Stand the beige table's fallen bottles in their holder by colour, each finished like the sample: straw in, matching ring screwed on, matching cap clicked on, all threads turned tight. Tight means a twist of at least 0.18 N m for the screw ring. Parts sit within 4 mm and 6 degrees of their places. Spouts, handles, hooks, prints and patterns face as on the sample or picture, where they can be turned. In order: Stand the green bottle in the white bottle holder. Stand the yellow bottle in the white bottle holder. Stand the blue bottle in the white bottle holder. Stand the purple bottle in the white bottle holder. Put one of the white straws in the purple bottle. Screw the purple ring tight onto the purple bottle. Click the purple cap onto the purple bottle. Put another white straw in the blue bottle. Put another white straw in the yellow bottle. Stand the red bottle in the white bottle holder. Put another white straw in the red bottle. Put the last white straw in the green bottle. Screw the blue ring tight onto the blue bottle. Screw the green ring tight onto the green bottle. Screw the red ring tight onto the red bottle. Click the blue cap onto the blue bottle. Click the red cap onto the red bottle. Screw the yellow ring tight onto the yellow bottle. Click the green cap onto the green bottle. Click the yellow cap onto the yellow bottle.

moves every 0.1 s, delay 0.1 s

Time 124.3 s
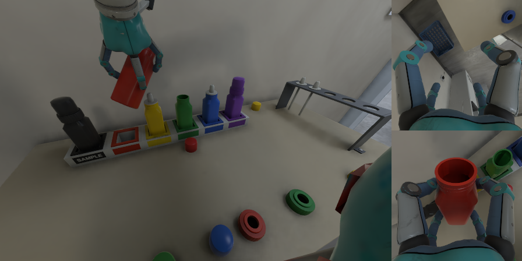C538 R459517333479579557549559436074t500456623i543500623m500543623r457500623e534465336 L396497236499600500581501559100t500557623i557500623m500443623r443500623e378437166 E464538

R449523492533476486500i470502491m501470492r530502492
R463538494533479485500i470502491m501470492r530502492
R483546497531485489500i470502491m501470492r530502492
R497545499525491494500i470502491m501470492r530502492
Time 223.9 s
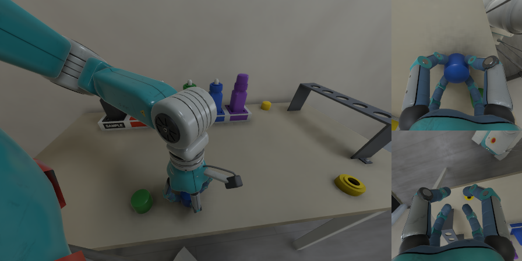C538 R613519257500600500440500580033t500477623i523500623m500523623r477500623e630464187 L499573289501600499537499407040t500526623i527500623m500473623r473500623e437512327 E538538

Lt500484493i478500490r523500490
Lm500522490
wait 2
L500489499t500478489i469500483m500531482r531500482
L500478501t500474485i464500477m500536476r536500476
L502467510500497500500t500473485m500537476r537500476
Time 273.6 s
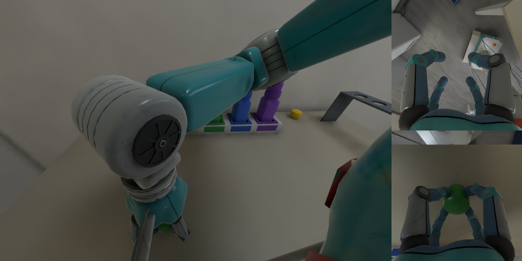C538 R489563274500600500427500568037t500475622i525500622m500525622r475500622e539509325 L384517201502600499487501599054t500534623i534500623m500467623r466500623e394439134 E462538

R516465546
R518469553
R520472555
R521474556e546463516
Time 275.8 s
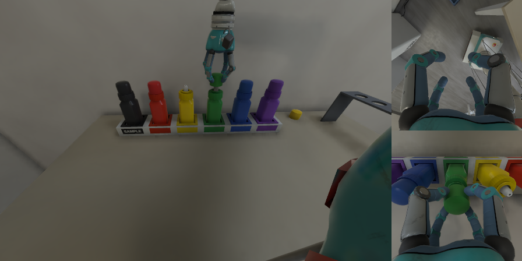C538 R519529361500600500426500568037t500475622i525500622m500525622r475500622e588468339 L384517201502600499487501599054t500534623i534500623m500467623r466500623e394439134 E462538

hold
R501505500501500501500
R501511500
R502512500501500500500
R501509500
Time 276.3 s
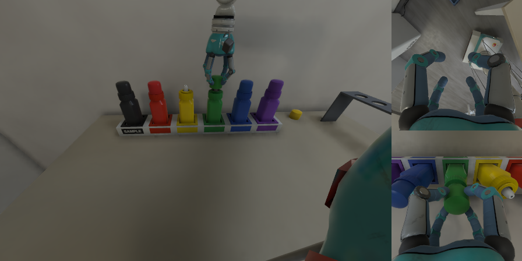C538 R519531361499600501426499568037t500475622i525500622m500525622r475500622e588469339 L384517201502600499487501599054t500534623i534500623m500467623r466500623e394439134 E462538

R500505499
hold
hold
hold
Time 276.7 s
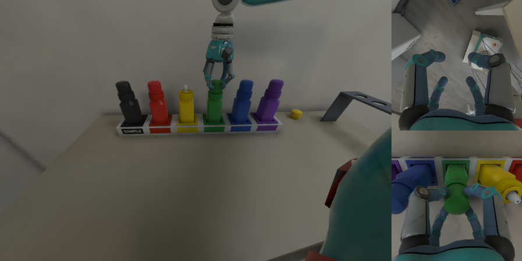C538 R519534361500600501426499568037t500475622i525500622m500525622r475500622e588470339 L384517201502600499487501599054t500534623i534500623m500467623r466500623e394439134 E462538

R501500500t500534476i456500463m500454461r545500462
R501503500t500536473i454500459m500453456r546500457
R500505499i454500458
R500508499i454500459m500452456
R501510500
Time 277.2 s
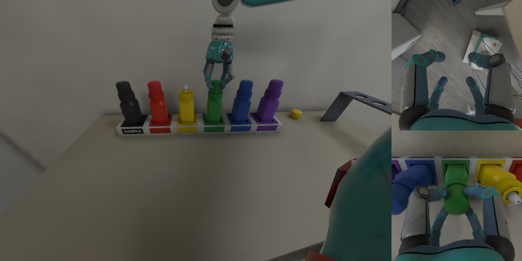C538 R519535362499600502426498568036t500476621i525500622m500525622r475500621e588471339 L384517201501600499487501599054t500534623i534500623m500467623r466500623e394439135 E462538

R501512500
R500514499
R501516499
R501517499
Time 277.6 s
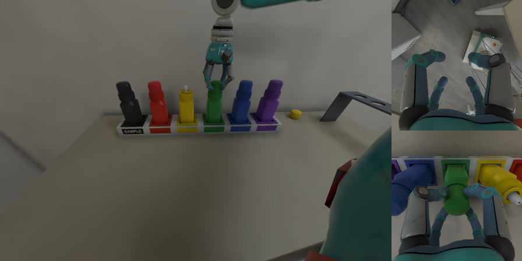C538 R519535362499600502426498568036t500476621i524500621m500525622r475500621e588471340 L384517201501600499487501599054t500534623i534500623m500467623r466500623e393439135 E462538

hold
R501517499
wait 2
R500502501t500520490i471500484m500469483r529500484
R500503500t500499500i499500500m500499500r501500500
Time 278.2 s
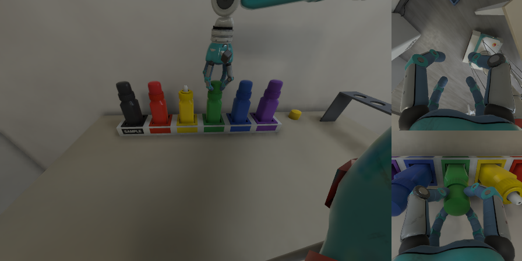C538 R519536362499600503426498568036t500476621i524500621m500525622r475500621e588471340 L384517202501600499487501599054t500534623i534500623m500467623r466500623e393439135 E462538

R500505500t500499500i501500500m500501500r499500500
Rt500499500i501500500m500502500r499500500
hold
R500500500
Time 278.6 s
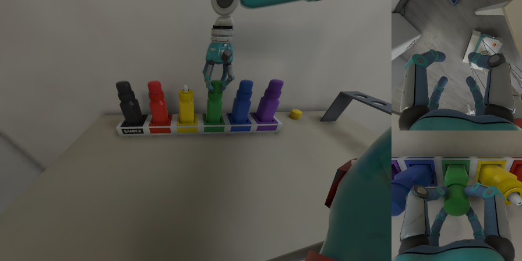C538 R519536362500600502426499568041t500473621i527500622m500528623r472500622e588471339 L384517201502600499487501599054t500534623i534500623m500467623r466500623e394439135 E462538

R500487499t500497500i502500500m500502500r498500500
R501473499i503500500
R502457500t500497500m500502500r498500500
R507450501t500497500i505500500m500505500r496500500
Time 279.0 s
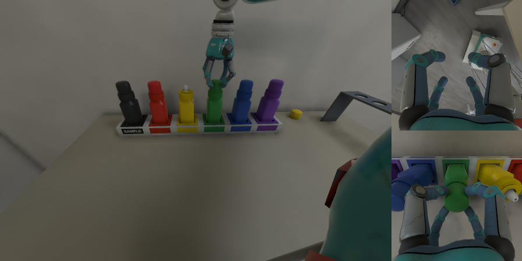C538 R519529361500600501426499568045t500471621i529500622m500529623r471500622e589467339 L384517201501600499487501599054t500534623i534500623m500467623r466500623e394438134 E462538

R530463505t500496501i505500501m500505500r495500501
R555483508501500500500t500496501i505500501m500505500r495500501
R568495510501500500500
R569500510t500498501
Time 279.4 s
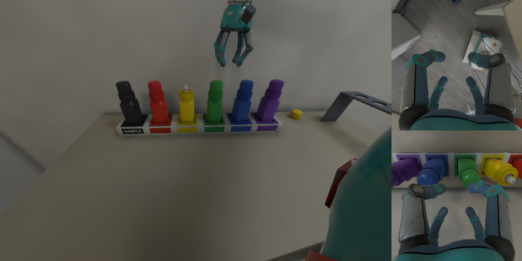C538 R532516364500600502426498568053t500467622i533500622m500534623r467500623e599460334 L384517201502600499487501599054t500534623i534500623m500467623r466500623e394439134 E462538

R568503511501500499500t500498501
R568504511
R569505511501500499500i501500500r499500500
R569505511
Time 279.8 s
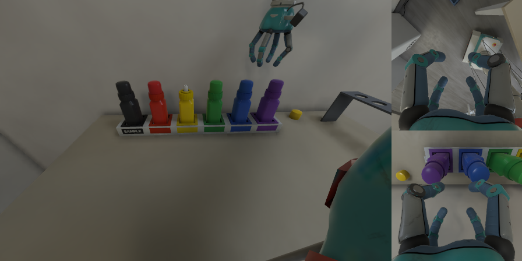C538 R565518369500600503426498568057t500464623i535500623m500535623r465500623e617445317 L384517201502600499487501599054t500534623i534500623m500467623r466500623e394439134 E462538

R568504511501499500500
R568506510
R568510510501500499500
R566515510502500499500
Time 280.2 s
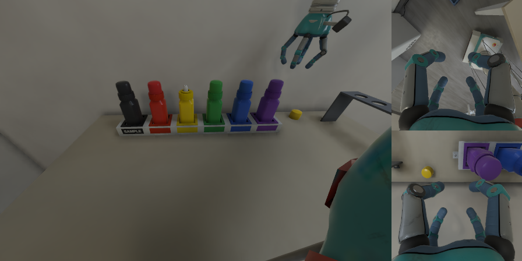C538 R595521374499600504426497567058t500464623i535500623m500535623r465500623e620438310 L384517201502600499487501599054t500534623i534500623m500467623r466500623e394439134 E462538

R560526509
R552538508
R534552506501499499500
R517561503
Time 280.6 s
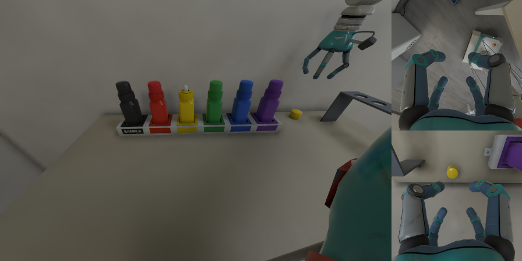C538 R619534378500600506426496568058t500464623i535500623m500535623r465500623e621446314 L384517201502600499487501599054t500534623i534500623m500467623r466500623e394439134 E462538

R505560503501500499500
R500552505e492537517
R499537506
R499522506
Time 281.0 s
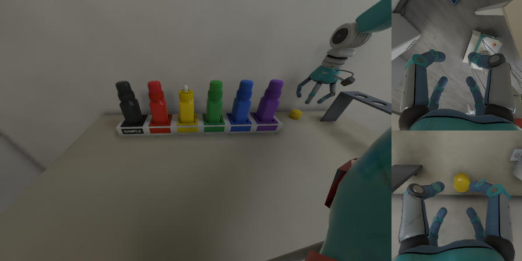C538 R621559380500600507426496567058t500464623i535500623m500535623r465500623e618461320 L384517201501600499487501599054t500534623i534500623m500467623r466500623e394438134 E462538

R500511503
hold
hold
hold
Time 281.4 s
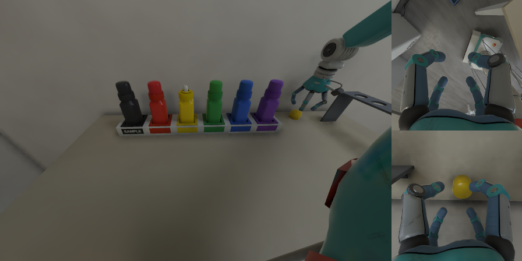C538 R621564381500600507426495567058t500464623i535500623m500535623r465500623e617464321 L384517201501600499487501599054t500534623i534500623m500467623r466500623e394439134 E462538

R496504496501500501500
R493510494
R493515496501500500500
R495518500501500500500
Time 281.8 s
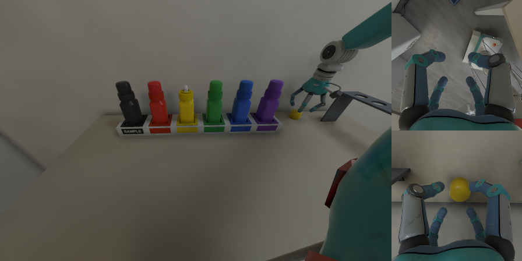C538 R620566380500600508426494567058t500464623i535500623m500535623r465500623e617465321 L384517201502600499487501599054t500534623i534500623m500467623r466500623e394439134 E462538

R498517503
R499513504
R500506502
R500501500
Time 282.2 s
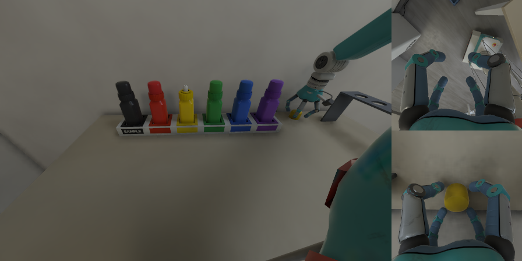C538 R618573381500600509426494567058t500464623i535500623m500535623r465500623e615471323 L384517201502600499487501599054t500534623i534500623m500467623r466500623e394439134 E462538

hold
Rt500504500i497500500m500497500r504500500
Rt500512500i489500500m500489500r511500500
Rt500512500r511500500
Rt500507500i489500500m500489500r510500500
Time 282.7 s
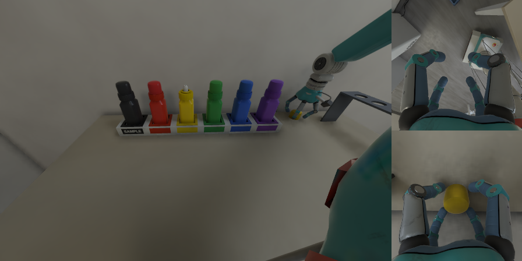C538 R618574381500600509426494567051t500468623i533500623m500533623r468500623e615471323 L384517201501600499487501599054t500534623i534500623m500467623r466500623e394439134 E462538

Rt500503499i495500499m500495499r506500499
Rt500509496i488500495m500486495r514500495
Rt500515493i480500491m500479490r522500490
Rt500511495i486500494m500485493r515500493
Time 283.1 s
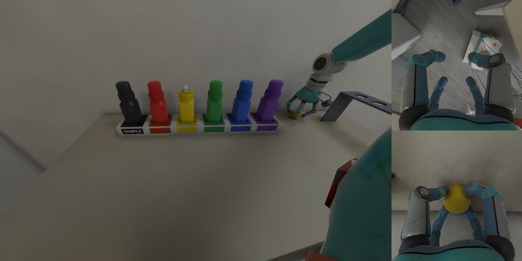C538 R618574381500600509426494567039t500475623i526500623m500527623r474500623e615471323 L384517201501600499487501599054t500534623i534500623m500467623r466500623e394439134 E462538

Rt500510496m500485494
Rr514500494
Rt500511495i484500493m500483493r517500493
Rt500513495i482500492m500481492r519500492
Rt500514494i480500491m500479491r521500491
hold
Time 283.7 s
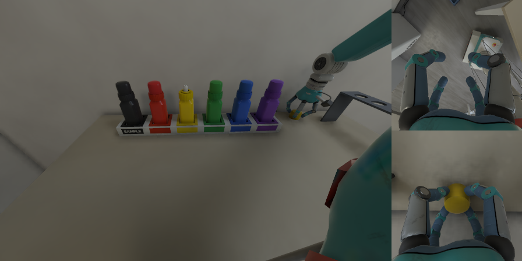C538 R618574381500600509426494567038t500475622i525500622m500526622r474500622e615471323 L384517201502600499487501599054t500534623i534500623m500467623r466500623e394439134 E462538

hold
R500499501
hold
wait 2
R501490496t500521489i471500484m500469483r530500483
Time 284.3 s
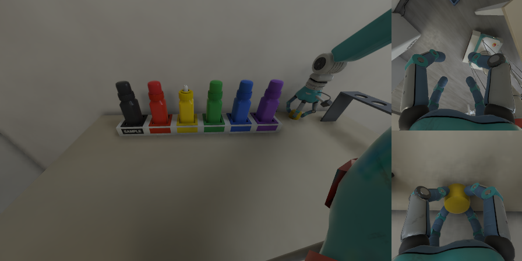C538 R618574381500600509426494567038t500475622i525500622m500526622r474500622e615472323 L384517201502600499487501599054t500534623i534500623m500467623r466500623e394439134 E462538

R501479493t500526485i465500478m500464477r536500477
R501464490i465500477
R500453488
R501444490m500464477
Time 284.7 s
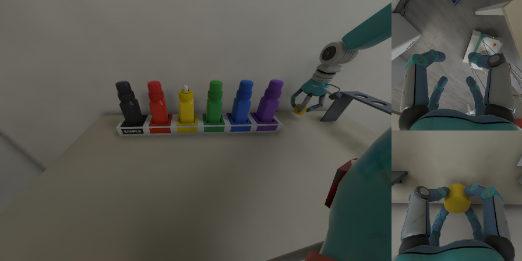C538 R618563378500600509426494567037t500476622i525500622m500526622r475500622e618463320 L384517201501600499487501599054t500534623i534500623m500467623r466500623e394439134 E462538

R500439494
R498436496
R493436497
R480441496
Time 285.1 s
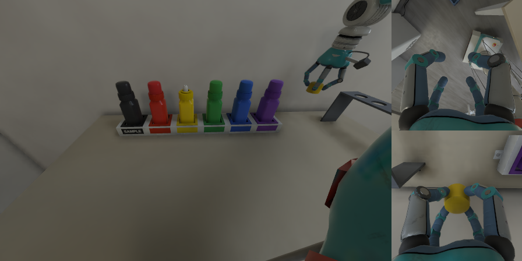C538 R618537376500600509426494567037t500476622i525500622m500526622r475500622e621444312 L384517201501600499487501599054t500534623i534500623m500467623r466500623e394439134 E462538

R465448495500500501500
R452460494
R443473493
R438485493
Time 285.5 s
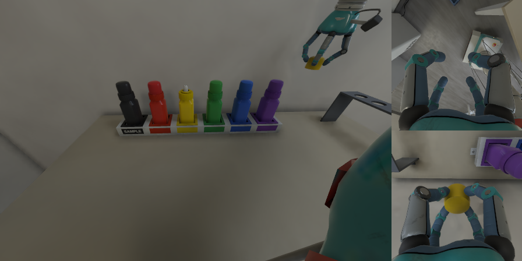C538 R598516373500600509426494567037t500476622i525500622m500526622r475500622e621433306 L384517201501600499487501599054t500534623i534500623m500467623r466500623e394439134 E462538

R435493492
R434497492499501501500
R434498492
R435499492500500501500
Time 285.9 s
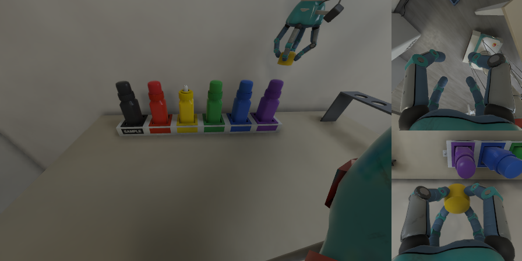C538 R573514370500600509426494567037t500476622i525500622m500526622r475500622e619438312 L384517201501600499487501599054t500534623i534500623m500467623r466500623e394439134 E462538

R435499492e479533533
R435499492e470531535
R434499491
R435499491
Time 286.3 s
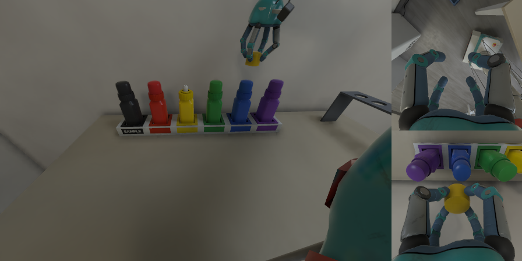C538 R544514367500600509426494567037t500476622i525500622m500526622r475500622e610453326 L384517201501600499487501599054t500534623i534500623m500467623r466500623e394438134 E462538

R435499492500501501500
R435500491
R435500491
R435502491
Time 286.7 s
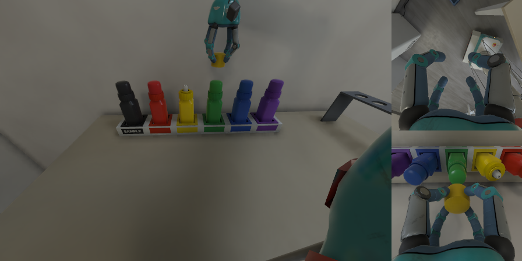C538 R512514362500600509427494568037t500476622i525500622m500526622r475500622e583466341 L384517201501600499487501599054t500534623i534500623m500467623r466500623e394438134 E462538

R439507492
R458520494
R478531497
R494530499e494512499
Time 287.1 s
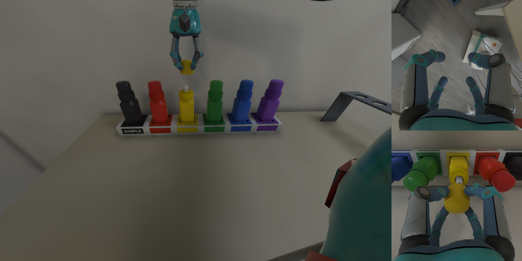C538 R494523360500600509427494568037t500476622i525500622m500526622r475500622e565473343 L384517201502600499487501599054t500534623i534500623m500467623r466500623e394438134 E462538

R499520499
R501510500
R501503499
hold
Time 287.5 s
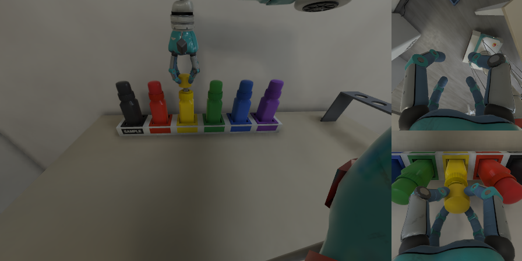C538 R493529360500600509427493568037t500476622i525500622m500526622r475500622e565475343 L384517201502600499487501599054t500534623i534500623m500467623r466500623e394439134 E462538

hold
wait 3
R501504500499500500500
R501510501499500499500t500525486m499464476
R501512500
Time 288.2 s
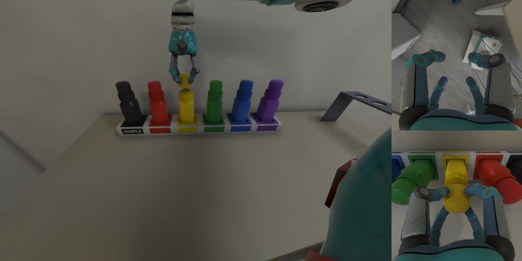C538 R493530360499600509427494568037t500476622i525500622m500526622r475500622e565476343 L384517201502600499487501599054t500534623i534500623m500467623r466500623e394439134 E462538

R501509499
R501504499
hold
hold
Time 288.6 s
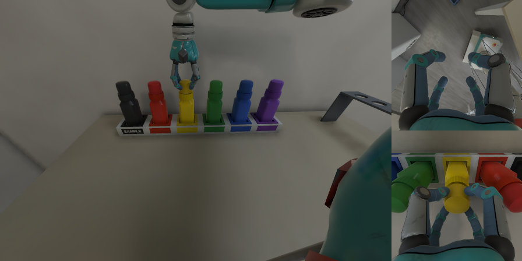C538 R493534360500600508427495568037t500476622i525500622m500526622r475500622e564478342 L384517201502600499487501599054t500534623i534500623m500467623r466500623e394439134 E462538

R500500500t500533477i456500463m499455462r545500463
R500503500t500535474i455500459m499454457r546500458
R500505499m499453457
R500507499t500535474i455500459m499453457r546500458
R501510500
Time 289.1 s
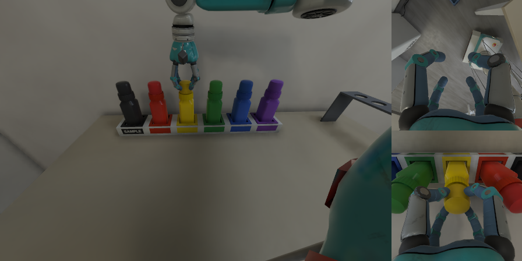C538 R493534360500600508427494568036t500476621i524500621m500526622r475500622e564478342 L384517201501600499487501599054t500534623i534500623m500467623r466500623e394439135 E462538

R501512500
R501515500
R501516500
R501517500t500535474i455500460m500453459
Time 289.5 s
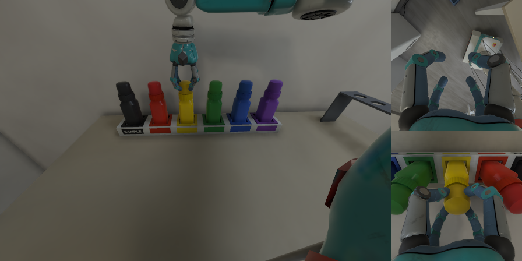C538 R493535361500600509427493568036t500476621i524500621m500526621r475500621e564479343 L384517201501600499487501599054t500534623i534500623m500467623r466500623e393439135 E462538

R501518500
R501518500
hold
R501518500
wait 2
R500502501t500520490i471500485m500470484r530500484
R501504500t500499500i499500500m500499500r501500500
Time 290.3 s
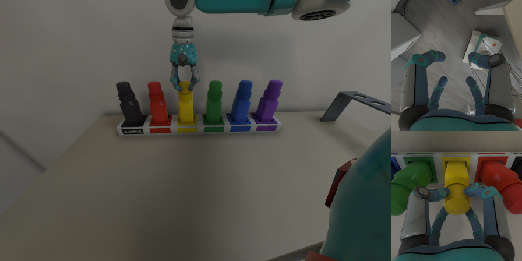C538 R493535361499600509427493568036t500477621i524500621m500526621r475500621e564479343 L384517202501600499487501599054t500534623i534500623m500467623r466500623e393439135 E462538

Rt500499500i501500500m500501500r499500500
Rt500499500m500501500r499500500
hold
R500500500
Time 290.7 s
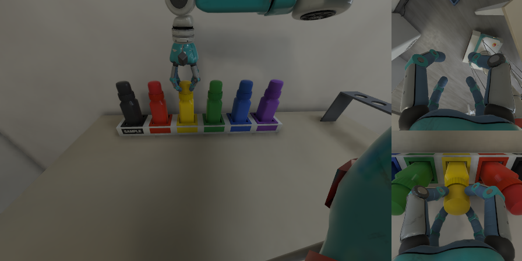C538 R493536360500600508426494568041t500474621i527500621m500528622r472500622e564479342 L384517201501600499487501599054t500534623i534500623m500467623r466500623e394439134 E462538

R501487500t500497500i502500500m500502500r498500500
R501473497i503500500m500503500
R501461484t500497500
R501457469t500497500i504500500m500504500r496500500
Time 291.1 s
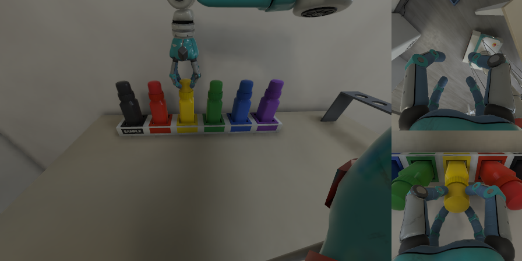C538 R493529359500600508427494568045t500471621i528500621m500530622r471500622e565475343 L384517201501600499487501599054t500534623i534500623m500467623r466500623e394439134 E462538

R501460459t500487502i513500502m500512501r487500501
R502468456499500500500t500487502i514500502m500512501r487500501
R502477464t500489501m500510501r489500501
R502486476
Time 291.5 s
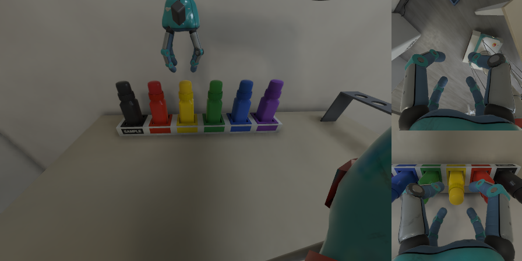C538 R494514344500600509426494567064t500462623i538500623m500538623r462500623e565470343 L384517201502600499487501599054t500534623i534500623m500467623r466500623e394439134 E462538

R501493488i503500500m500503500r497500500
R500497496t500499500
hold
hold
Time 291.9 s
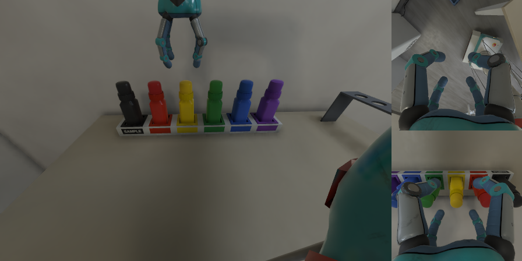C538 R494511338500600508426495567074t500457623i543500623m500544623r456500623e565469343 L384517201502600499487501599054t500534623i534500623m500467623r466500623e394439134 E462538

hold
hold
hold
hold
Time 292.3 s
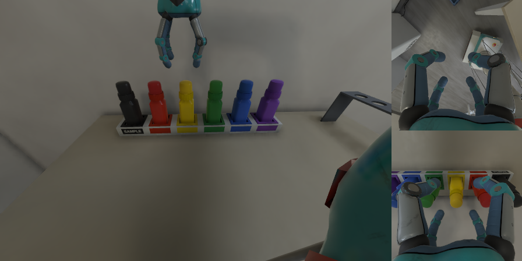C538 R494511338500600508426495567074t500456623i544500623m500544623r456500623e565469343 L384517201502600499487501599054t500534623i534500623m500467623r466500623e394439134 E462538

hold
hold
hold
hold
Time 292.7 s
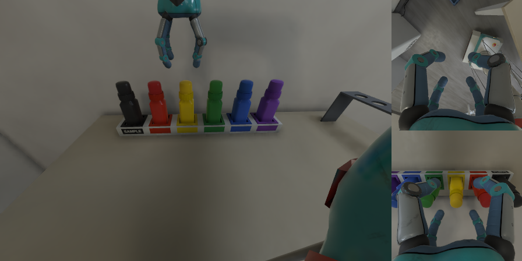C538 R494511338500600508426495567074t500456623i544500623m500544623r456500623e565469343 L384517201502600499487501599054t500534623i534500623m500467623r466500623e394439134 E462538

done
